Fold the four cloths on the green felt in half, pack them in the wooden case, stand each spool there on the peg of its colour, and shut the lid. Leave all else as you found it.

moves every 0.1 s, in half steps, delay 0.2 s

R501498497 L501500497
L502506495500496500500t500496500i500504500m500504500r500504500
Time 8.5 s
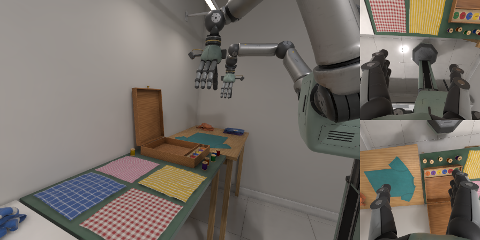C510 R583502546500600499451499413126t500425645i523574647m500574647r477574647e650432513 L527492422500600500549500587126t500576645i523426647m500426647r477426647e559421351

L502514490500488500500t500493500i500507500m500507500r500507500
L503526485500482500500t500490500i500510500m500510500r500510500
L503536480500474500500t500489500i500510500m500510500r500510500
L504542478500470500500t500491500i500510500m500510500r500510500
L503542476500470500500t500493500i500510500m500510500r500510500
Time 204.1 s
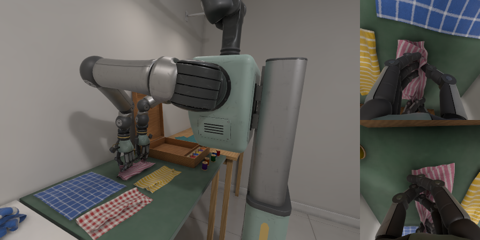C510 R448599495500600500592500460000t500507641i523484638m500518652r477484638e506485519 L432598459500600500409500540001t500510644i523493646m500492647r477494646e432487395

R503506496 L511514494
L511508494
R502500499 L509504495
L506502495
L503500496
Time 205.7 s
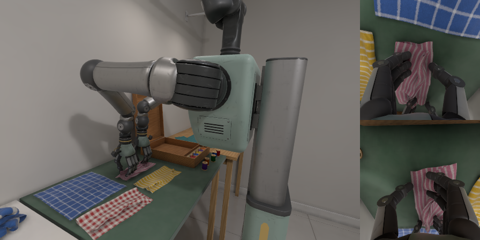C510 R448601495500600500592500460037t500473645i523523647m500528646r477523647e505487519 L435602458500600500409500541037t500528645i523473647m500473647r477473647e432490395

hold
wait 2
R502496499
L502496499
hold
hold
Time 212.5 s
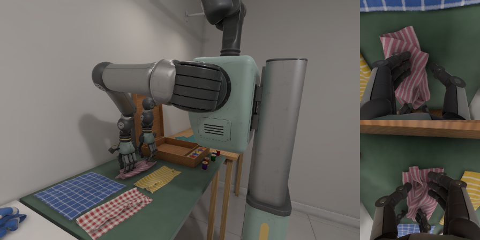C510 R455597494500600499594500465034t500473645i523525646m500525647r477525646e511483522 L432602467500600500421500562038t500529645i523473647m500473647r477473647e437491403

R501508497e500526504
R501504497e498516501
Re497508499
hold
L501498497
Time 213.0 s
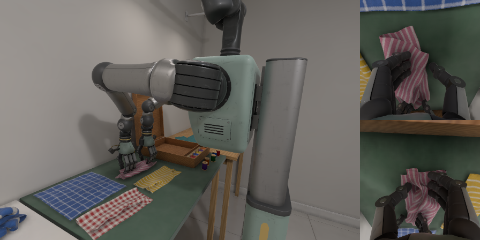C510 R455601495500600499594500465034t500473645i523525646m500525647r477525646e511487523 L432603467500600500421500562038t500529645i523473647m500473647r477473647e437491403

Rt500502500i500499500m500498500r500499500 Lt500498500i500502500m500502500r500502500
Rt500505500i500495500m500495500r500496500 Lt500495500i500506500m500505500r500506500
Rm500495500 Lt500495500m500505500
Rt500505500i500495500m500495500r500496500 Lt500495500i500506500m500505500r500506500
Rt500505500i500495500m500495500r500496500 Lt500495500i500506500m500505500r500506500
Rt500505500i500495500m500495500r500496500 Lt500495500i500506500m500505500r500506500
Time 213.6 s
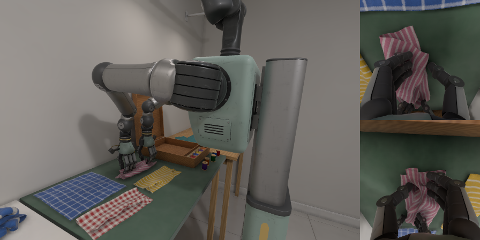C510 R455601494500600499594500465027t500476645i523521646m500521647r477522646e511487523 L432603467500600500421500562031t500525645i523477647m500477647r477477647e437491403

Rt500505500i500495500m500495500r500496500 Lt500495500i500506500m500505500r500506500
Rt500505500i500495500m500495500r500496500 Lt500495500i500506500m500505500r500506500
Rt500505500i500495500m500495500r500496500 Lt500495500i500506500m500505500r500506500
Rt500505500i500495500m500495500r500496500 Lt500495500i500506500m500505500r500506500
Rt500505500i500495500m500495500r500496500 Lt500495500i500506500m500505500r500506500
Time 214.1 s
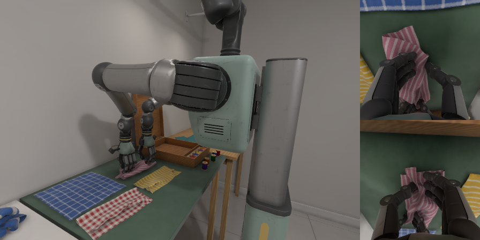C510 R455601494500600499594500465014t500483645i523515647m500514647r477517646e511487523 L432603467500600500421500562017t500519645i523485647m500484647r477486647e437491403

Rt500505500i500495500m500494500r500496500 Lt500495500i500506500m500506500r500506500
Rt500505500i500495500m500494500r500496500 Lt500495500i500506500m500506500r500506500
Rt500505500i500495500m500494500r500495500 Lt500495500i500506500m500506500r500506500
Rt500506500i500495500m500493499r500495500 Lt500494499i500506499m500507499r500506499
Rt500507499i500495500m500493499r500495500 Lt500494499m500507499
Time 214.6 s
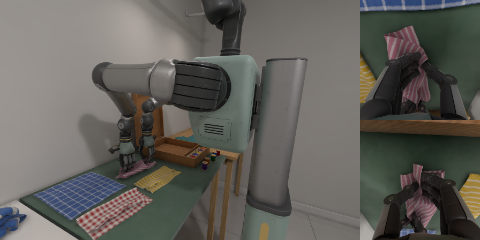C510 R455601494500600499594500465001t500489645i523507647m500507647r477511647e511487523 L432603467500600500421500562004t500513645i523494647m500490647r477494647e437491403

Rt500502499i500495500m500496498r500495500 Lt500494500m500508499
Rr500495500 Lt500493497i500503499m500506498r500503499
Rr500495500 Lt500480489i500510495m500514493r500510495
Rt500511495i500497498m500492496r500498498 Lt500469479i500516491m500521489r500516491
Rt500523488i500491494m500485493r500492495 Lt500467477i500516491m500523488r500515491
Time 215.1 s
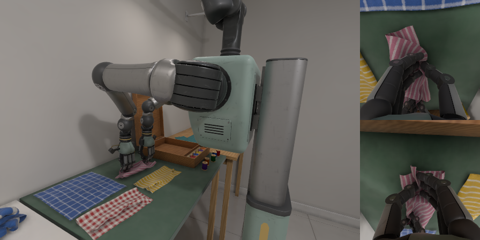C510 R455601494500600499594500465000t500490646i523501647m500507648r477504647e511487523 L432602467500600500421500562000t500510646i523499646m500493649r477500646e437491403

Rt500533479i500485491m500479490r500487492 Lt500469479i500510495
Rt500534477i500486492m500476488r500487493 Lt500474481i500503498m500527487r500504497
Ri500492496r500491495 Lt500477484r500503499
Rt500526481m500471486 Lt500478484i500499501
Rt500522484
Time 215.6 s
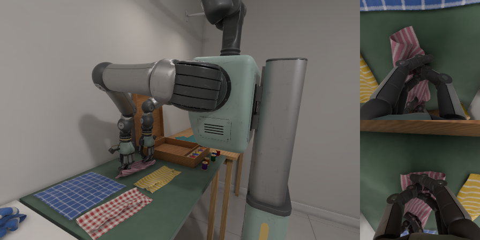C510 R455601494500600499594500465000t500498643i523487639m500513650r477494641e511487523 L432603467500600500421500562000t500499641i523516638m500486650r477513639e437491403

Ri500501500
Lt500478484m500531486
Lt500477484m500532486r500504497
hold
hold
hold
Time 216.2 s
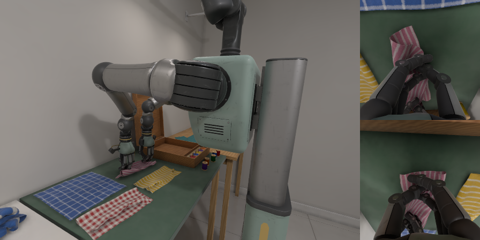C510 R455601494500600499594500465000t500502641i523485638m500514650r477493641e511487523 L432603467500600500421500562000t500498641i523515639m500485650r477513640e437491403

Lm500534485
hold
hold
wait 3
R499490498502506499500 L507494501500496500500
R496480497502510499500 L513486503500494500500
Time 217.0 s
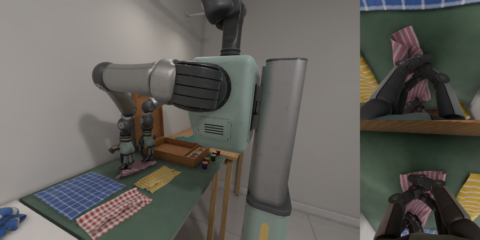C510 R455600494500600499594500465000t500502641i523485638m500514650r477493641e511487523 L432602467500600500421500562000t500497642i523515639m500484651r477512640e437491403

R497470495500508500500 L513474500500494500500
R500462491500506500500 L512466494500496500500
R503458489500506500500r500498499 L511462487500496500500
R505458488500506500500 L511462486500496500500
R505458488500504500500i500499500 L511462486500496500500r500502499
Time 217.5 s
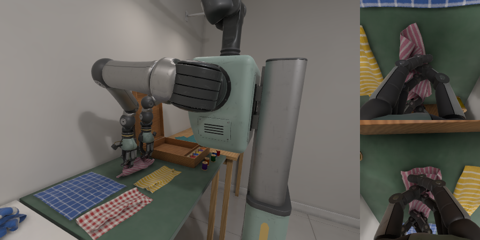C510 R454594493500600500591500459000t500503640i523485638m500515650r477490639e511484523 L435597467500600500419500558000t500496641i523515639m500484651r477514639e437488402

R506458490500504500500 L511460486500496500500
R507458487500504500500m500468486r500498499 L510462484
R507460487t500521485m500467485r500497499 L512462485500498500500
R506460486500504500500t500522485m500466485r500496499 L511462483500496500500e498474488
R508458485 L511462483499496498500e499470485
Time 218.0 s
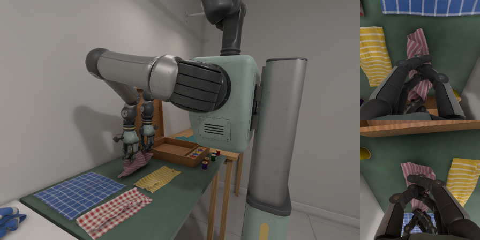C510 R456583491499600500589500455000t500504640i523485638m500515651r477490640e514478524 L438587464499600500417499556000t500496641i523515639m500484651r477514640e435481398

R508460485499504498500r500496498e501474493 L513464482499496498500e499476485
R508462485 L513464482500496500500e496482484
R508464485500502500500 L511468483e496484484
R507470487t500522483 L508474485500498500500
R506478490502502499500 L508480489
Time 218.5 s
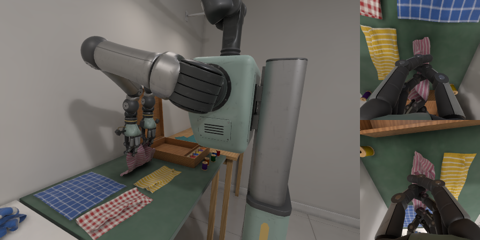C510 R458571487500600500588500452000t500505641i523485638m500516651r477490640e516471523 L441576459500600500415500553000t500496641i523515639m500484651r477514640e433472392

R505486493 L506486490500498500500
R502490495500502500500
hold
R502498499 L501498497
hold
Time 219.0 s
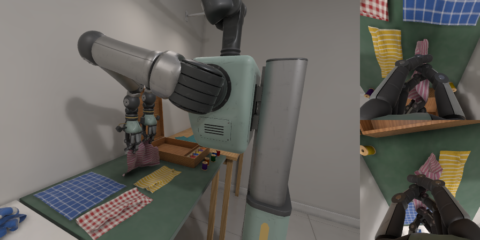C510 R459568485500600500587500451000t500505641i523485638m500517652r477490640e517469523 L442573458500600500414500552000t500496641i523515639m500484652r477514640e433471390

hold
hold
R504490495 L503490494m500535484
R507480492 L507478492500498500500
R509470486 L510468488
R510466484 L512462485500496500500
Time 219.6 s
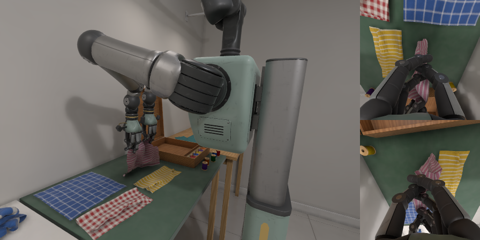C510 R459567485500600500587500451000t500505642i523485638m500517652r477490640e517469523 L443572457500600500414500552000t500495641i523515639m500483652r477514640e433470390

R510462484 L511458483
R508462485 L511458483500496500500
R508464485e505468488 L510460484
R508464485500498500500e507458483 L508460485500498500500
R507466487e506466486 L508462485
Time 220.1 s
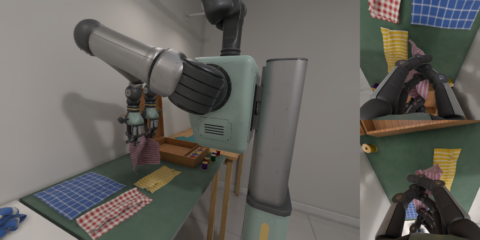C510 R461557481500600500587500451000t500505641i523485638m500517652r477489640e519462521 L446560453500600501413499549000t500496641i523515639m500483652r477514640e433463384

R505472488500498500500 L506468486500498500500
R504480491500498500500 L506476490499498498500
R503486494 L503484494
R501492497 L500490496
R501496497
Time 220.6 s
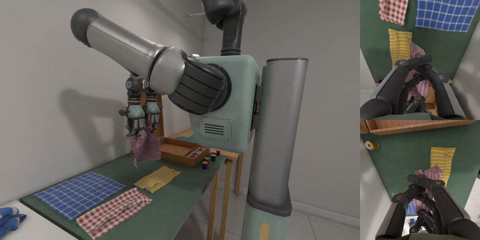C510 R462550479500600500588501452000t500505641i523485638m500517652r477489640e521456519 L447553451500600500412500548000t500495641i523515639m500483652r477514640e434459381

Rr500496498
hold
hold
hold
hold
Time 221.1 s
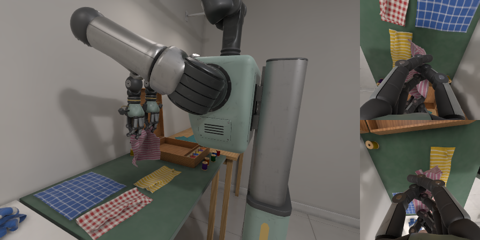C510 R462550479500600500588500452000t500506641i523485638m500517652r477489640e521456519 L447552451500600500412500548000t500495641i523515639m500483652r477514640e434459381

hold
hold
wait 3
R500512504 L501510502
R497526508 L497520508
R494538514 L492530515
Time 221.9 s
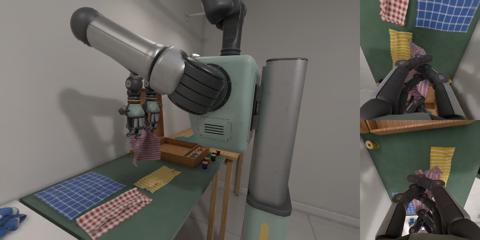C510 R462550479500600500588501453000t500506641i523485638m500518652r477489640e521456519 L447553451500600500412500548000t500495641i523515639m500483652r477514640e434459381

R487542518m500463483 L487534518
R481542519 L480534517
R474536516 L474532516
R466532517 L468530517e502518521
R462528522 L461528520e506516524
